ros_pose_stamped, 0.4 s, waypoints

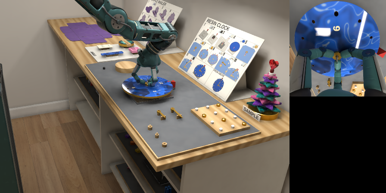R 494 134 893, 0 -1 -100, 91 -42 0, 20, tips 0 -20 136, 15 9 136, -15 9 136. Base. Camera 9 -1034 1467, 34 83 -45, 93 -36 4
pose: {position: {x: 0.4940, y: 0.1337, z: 0.8928}, orientation: {x: 0.844, y: 0.536, z: -0.003, w: 0.002}}
gripper: {position: 0.0195}
thumb: {thumb_x: 0.0000, thumb_y: -0.0198, thumb_z: 0.1361}
index: {index_x: 0.0148, index_y: 0.0085, index_z: 0.1361}
middle: {middle_x: -0.0150, middle_y: 0.0087, middle_z: 0.1361}
base: {forward: 0.0000, left: 0.0000, turn_left: 0.000}

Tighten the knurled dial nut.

pose: {position: {x: 0.4923, y: 0.1321, z: 0.8917}, orientation: {x: 0.989, y: 0.148, z: -0.001, w: -0.001}}
gripper: {position: 0.0048}
thumb: {thumb_x: 0.0000, thumb_y: -0.0069, thumb_z: 0.1279}
index: {index_x: -0.0012, index_y: 0.0005, index_z: 0.1240}
middle: {middle_x: 0.0020, middle_y: 0.0007, middle_z: 0.1231}
